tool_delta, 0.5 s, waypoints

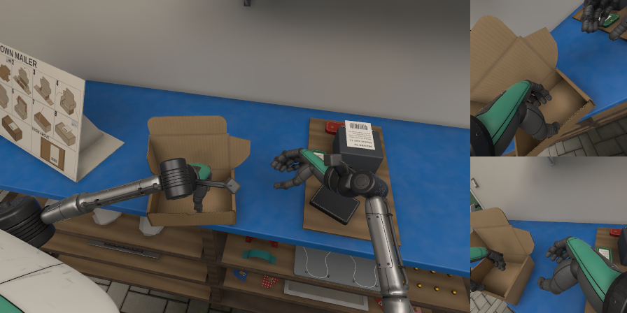R 106 592 471, -77 63 5, 1 -7 100, 46, tips 15 17 124, 21 77 125, 4 77 125, -13 78 121, -27 80 109. L -82 637 434, -2 100 -3, -13 -3 -99, 50, tips 14 -14 124, 21 -79 125, 4 -79 125, -13 -80 121, -27 -82 110. Base. Camera 1513, 0 74 67, 100 0 0

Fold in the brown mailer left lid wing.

R516556524492508515499t500500500i500500501m500500500r500500500l500500500 L507492565500501500509t501511501i499502500m500501501r500503500l500502500 B499500500
